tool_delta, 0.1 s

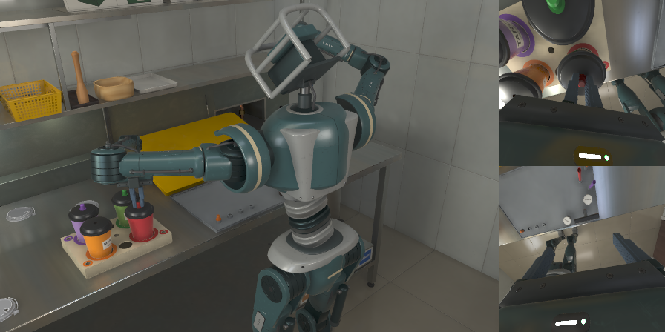R 182 468 1683, 0 100 0, 79 0 61, 110. L -381 738 1285, 0 100 0, 99 0 15, 13. Base. Camera 902, -1 43 90, 100 2 0

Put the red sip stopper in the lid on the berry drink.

R499501500500500500500 L500500493500500500496 B500500500
